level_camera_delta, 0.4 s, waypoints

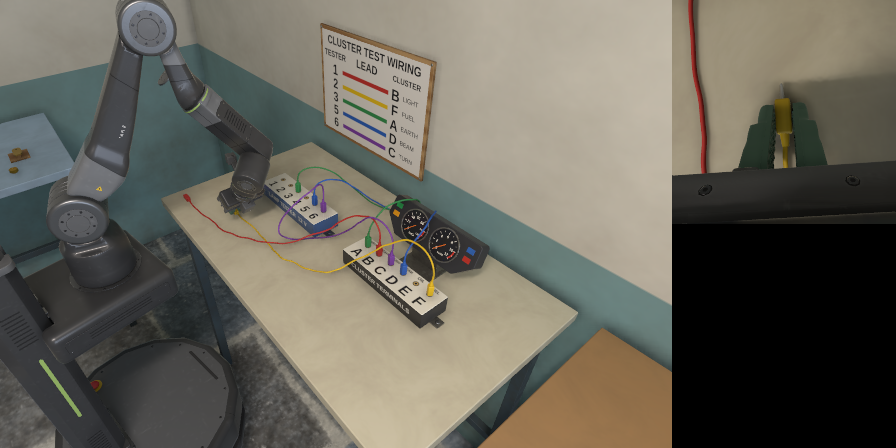R -299 744 1016, -38 79 47, 78 0 63, 13. Base. Camera 761, -1 62 78, 100 2 0

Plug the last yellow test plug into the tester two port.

R500488500504495493487 B500500500
